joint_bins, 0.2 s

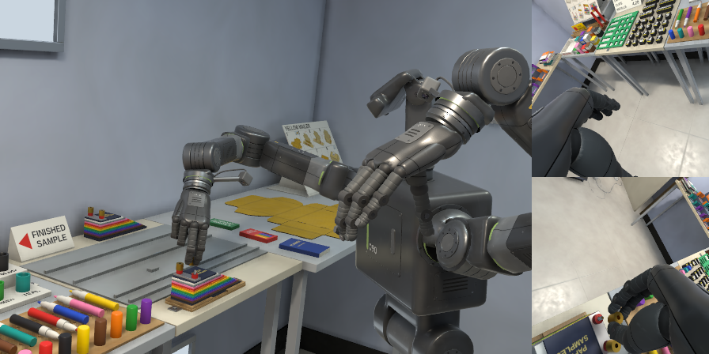R joints 113 48 -98 106 111 -54 -25, 480 -106 112, 10 -2 -100, 22 98 0, 8, tips 14 36 124, 24 58 125, 6 59 125, -10 43 57, -22 42 51. L joints 20 112 23 88 110 -88 6, 381 494 354, 0 0 -100, -100 0 0, 96, tips 15 12 123, 21 -106 124, 4 -106 125, -13 -107 122, -28 -104 102. Torso joints 213. Base. Camera 788 1195 556, -32 -93 -19, -95 31 10

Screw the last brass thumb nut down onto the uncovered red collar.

128 128 128 128 128 128 128 0 128 127 128 128 129 127 128 129 128 129 128 129 128 127 129 128 128 128 128 128 128 128 255 128 128 128 128 128 128 128 128 128 128 128 128 128 128 128 128 128 128 128
